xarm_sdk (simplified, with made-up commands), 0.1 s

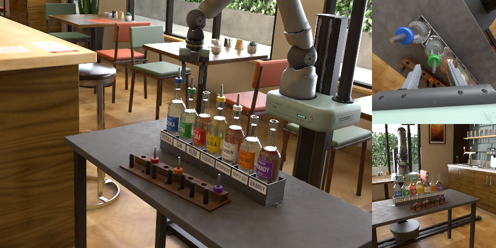R 481 -147 312, 0 0 -100, -80 61 0, 54. Base. Camera 1641 1233 749, -60 -73 -32, -78 62 6
arm.set_servo_cartesian([480.8, -147.3, 311.5, -179.8, 0.0, -127.2])
arm.set_gripper_position(420)
base.move(0.0, 0.0, 0.0)

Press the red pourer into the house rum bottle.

arm.set_servo_cartesian([495.7, -143.8, 327.5, -179.8, 0.0, -127.2])
base.move(0.0, -0.1, 0.0)
